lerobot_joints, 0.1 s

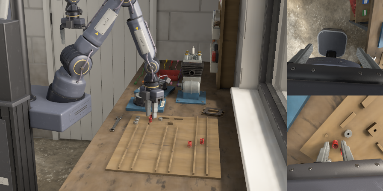R joints 38 23 -31 121 9 21 -44, 194 -491 33, 0 0 -100, -49 -87 0, 29. L joints -46 28 -6 93 -13 74 46, 377 -20 291, 0 0 -100, 0 -100 0, 110. Torso joints 532. Base. Camera -1390 -1011 668, 90 31 -31, 33 -94 0
{"right_j1.pos": 38.4, "right_j2.pos": 22.5, "right_j3.pos": -31.0, "right_j4.pos": 121.4, "right_j5.pos": 9.0, "right_j6.pos": 20.8, "right_j7.pos": -44.0, "right_grip.pos": 26, "left_j1.pos": -46.4, "left_j2.pos": 27.7, "left_j3.pos": -5.7, "left_j4.pos": 92.5, "left_j5.pos": -12.9, "left_j6.pos": 73.7, "left_j7.pos": 46.1, "left_grip.pos": 100, "t1.pos": 531.7, "forward.pos": 0.0, "left.pos": 0.0, "turn_left.pos": 0.0}

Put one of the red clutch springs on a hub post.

{"right_j1.pos": 38.4, "right_j2.pos": 22.5, "right_j3.pos": -31.0, "right_j4.pos": 121.4, "right_j5.pos": 8.9, "right_j6.pos": 20.9, "right_j7.pos": -44.0, "right_grip.pos": 12, "left_j1.pos": -46.4, "left_j2.pos": 27.8, "left_j3.pos": -5.7, "left_j4.pos": 92.5, "left_j5.pos": -12.9, "left_j6.pos": 73.7, "left_j7.pos": 46.1, "left_grip.pos": 100, "t1.pos": 531.7, "forward.pos": 0.0, "left.pos": -0.1, "turn_left.pos": 0.0}
